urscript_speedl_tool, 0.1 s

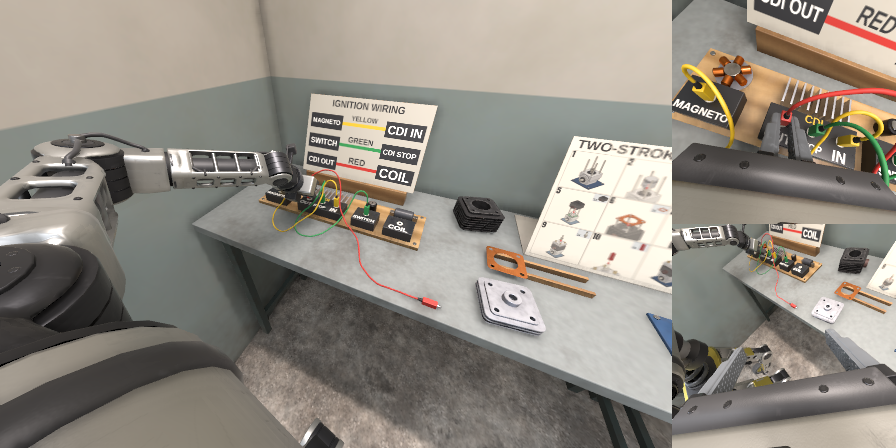R 321 135 -33, -38 64 67, 89 5 45, 110. L -89 378 598, 21 72 66, 95 0 -30, 12. Base. Head 35 40. Camera 446, 0 64 77, 100 0 0

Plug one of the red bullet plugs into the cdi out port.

speedl(in_tool([0.000, 0.000, 0.000, 0.00, 0.00, 0.00]), a=5) # right
rq_move(0) # right
speedl(in_tool([-0.037, 0.000, 0.039, 0.00, 0.00, 0.00]), a=5) # left
rq_move(255) # left
set_base([0.000, 0.000, 0.00])
set_head([0.00, 0.00])
